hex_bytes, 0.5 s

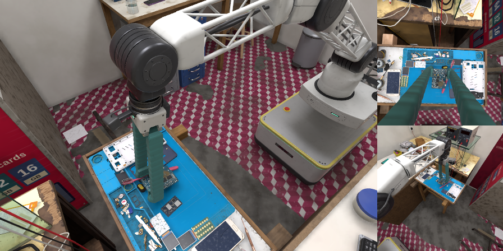R -136 622 316, -13 99 -6, -53 -2 85, 64. Camera 1435, -2 76 65, 100 3 0

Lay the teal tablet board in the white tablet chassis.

828D0180581F7E27B9B0C
